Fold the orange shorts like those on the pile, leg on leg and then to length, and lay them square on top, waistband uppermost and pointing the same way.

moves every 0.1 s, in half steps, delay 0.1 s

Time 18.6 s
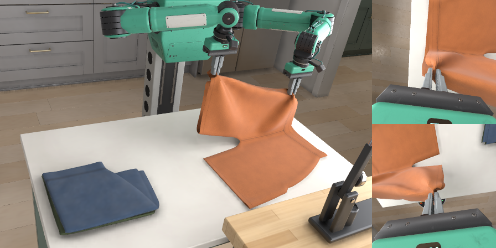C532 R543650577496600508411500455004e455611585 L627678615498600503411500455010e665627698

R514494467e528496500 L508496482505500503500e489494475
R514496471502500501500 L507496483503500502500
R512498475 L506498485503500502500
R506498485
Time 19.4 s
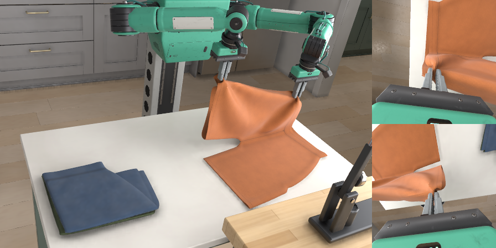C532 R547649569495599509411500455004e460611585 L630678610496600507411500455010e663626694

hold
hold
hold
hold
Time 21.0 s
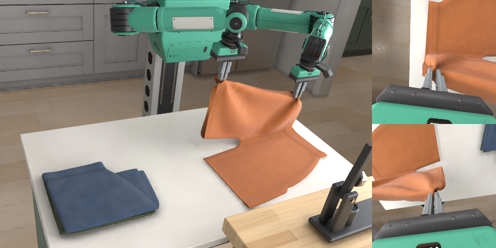C532 R547649569495599509411500455004e460611585 L630678610496600507411500455010e663626694

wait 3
R498498503 L497498505 B501500501
R496498507 L496498507 B503499501
R495498509 L496498507 B504499500
R493498508 L493498508 B504500500
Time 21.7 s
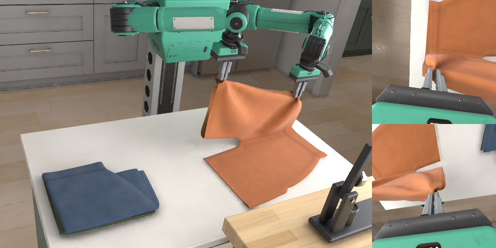C532 R547649569495599509411500455004e460611584 L630678610496600507411500455010e664626694

R494498510 L494498510 B505500500
R494496515 L494496515502502501500 B507499500
R493496517 L494498515 B508499500
R491498516 L491500516 B508499501
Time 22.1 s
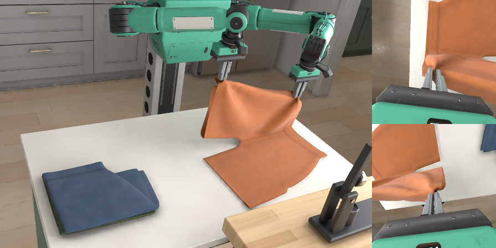C532 R547649569495599509411500455004e459611581 L630677610496600508411500455010e666627693

R490498517 L490498517 B509499501
R490498522 L490496522 B510499500
R487498523 L490496522 B511500500
R489498524 L490498522 B512499501
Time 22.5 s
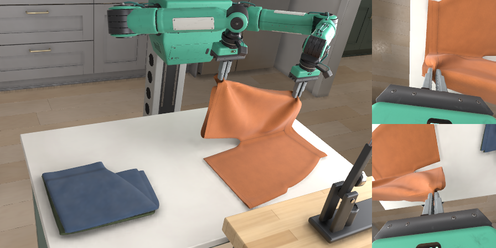C532 R547649569495599509411500455004e459611578 L629678611496600508411500455010e668627692

R491498525 L489498524 B513499501
R488498525 L488498525 B513499501
R484498528 L487498527 B514499500
R485496531500502500500 L488498530 B515499500
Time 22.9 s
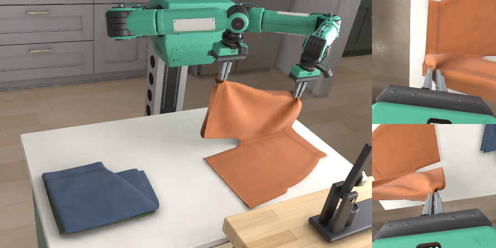C532 R547649569495599509411500455004e458611572 L630678611496600508411500455010e672627690

R486498529e489494503 L486498529e504496514 B515499501
R488500530 L486498529 B516499501
R486498533 L487498532 B516498501
R484496532 L485498531 B517498501
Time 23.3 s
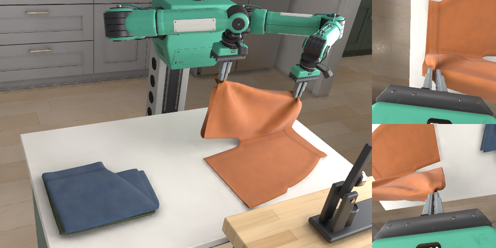C532 R547649569495599509411500455004e458610566 L630678611496600508411500455010e676627688

R482498531 L484498532 B517499501
R484498532 L484498532 B517499501
R486498533 L487498532 B517498501
R485496535 L486498533 B518498501
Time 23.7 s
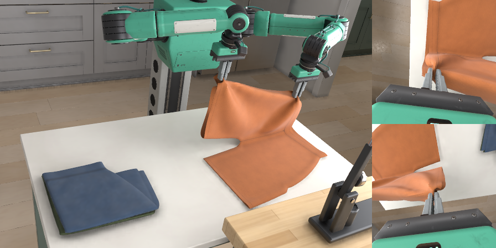C532 R547649569495599509411500455004e458609560 L629678611496600508411500455010e679627686

R483498534 L483498534 B518499500
R484500532e489494503 L484498532500502500500 B517499500
R485498535 L486498533 B517499501
R484496537 L486496533 B517498501
